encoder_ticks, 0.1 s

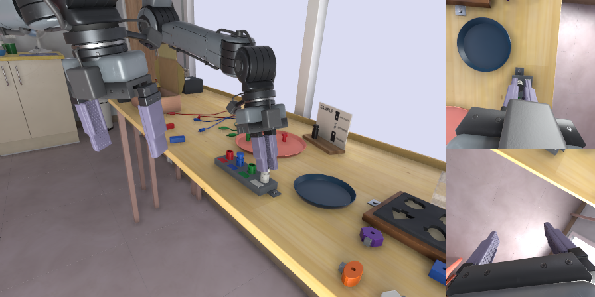R joints 4 -7 -38 94 15 -96 78, 386 39 164, 2 12 -99, 82 56 8, 94. L joints -14 1 15 97 -26 -62 3, 399 310 57, 34 -5 -94, -14 -99 0, 14. Torso joints 621. Base. Camera 752 -43 312, -75 52 -41, 56 83 1
2089,1973,1621,3123,2217,950,2940,94,1886,2055,2224,3151,1754,1339,2084,14,621,0,0,2048

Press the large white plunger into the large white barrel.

2089,1973,1621,3124,2218,949,2940,94,1883,2060,2217,3140,1764,1352,2081,0,621,0,0,2048
